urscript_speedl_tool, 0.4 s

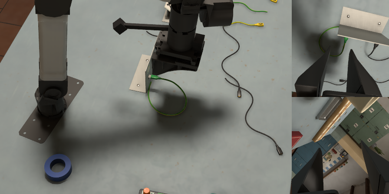R -304 836 40, 89 38 -27, 45 -54 71, 75. L 11 852 721, -7 100 -3, 26 4 96, 36. Camera 953, -1 80 60, 100 2 0

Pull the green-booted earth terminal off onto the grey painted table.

speedl(in_tool([0.000, 0.000, 0.000, 0.00, 0.00, 0.00]), a=5) # right
rq_move(0) # right
speedl(in_tool([0.006, 0.022, 0.080, -0.06, 0.10, 0.00]), a=5) # left
rq_move(132) # left
